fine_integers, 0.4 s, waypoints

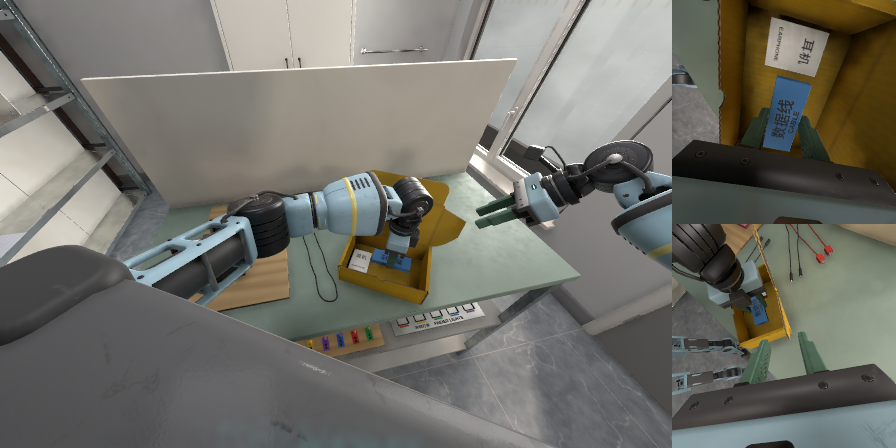R 581 -170 1067, 4 64 -77, 99 -14 -6, 39. L 515 3 916, -1 1 -100, 100 0 -1, 41. Base. Camera 115 27 1425, 66 23 -71, 33 -94 0
58148,-16979,106699,-19600,-16617,-6484,3936,51497,279,91644,-22124,-22034,-14,4090,0,0,0

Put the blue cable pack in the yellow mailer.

58137,-17003,106701,-19599,-16614,-6488,3936,51434,379,87596,-22136,-22076,-34,3864,-5,9,-4
